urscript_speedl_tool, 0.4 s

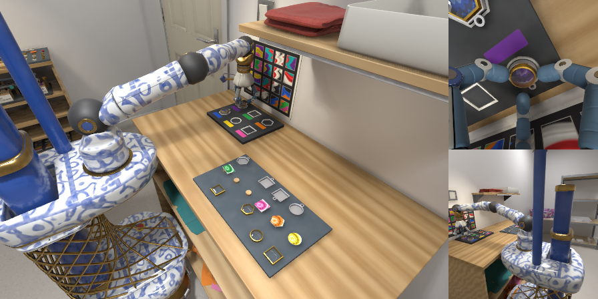R 75 524 999, -1 100 -2, 52 2 86, 37, tips 0 -26 132, 23 13 133, -23 13 133. Base. Camera 556, -1 63 78, 100 2 0

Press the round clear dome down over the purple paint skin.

speedl(in_tool([0.001, -0.001, -0.004, 0.00, 0.00, 0.00]), a=5)
rq_move(212)
set_thumb([0.000, 0.023, -0.001])
set_index([-0.019, -0.009, 0.000])
set_middle([0.019, -0.012, 0.000])
set_base([0.000, 0.000, 0.000])
